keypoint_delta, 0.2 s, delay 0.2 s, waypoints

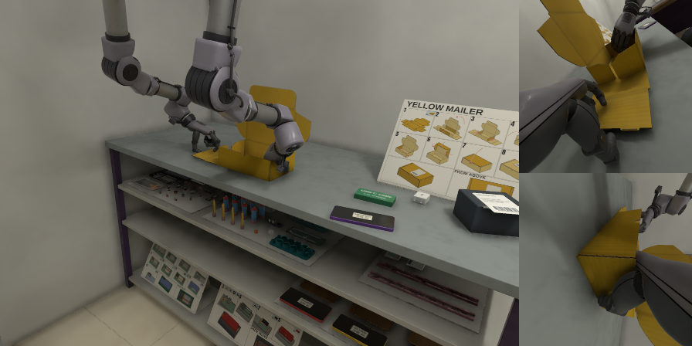R 96 386 1107, 46 71 53, -77 3 64, 6, tips 14 37 123, 21 57 123, 5 58 125, -12 57 122, -30 57 109. L -195 397 1315, 19 97 -13, -97 21 14, 33, tips 15 -13 111, 24 -80 112, 5 -43 74, -11 -40 67, -27 -38 59. Base. Camera 406, 1 34 94, 100 -3 0

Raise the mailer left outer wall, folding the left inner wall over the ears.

R499516495497493510506493502t502509497i500498500m500498499r500499500l500499500 L501503497506500502497502503t500500500i500500500m500500500r500500500l500500500 B500500501
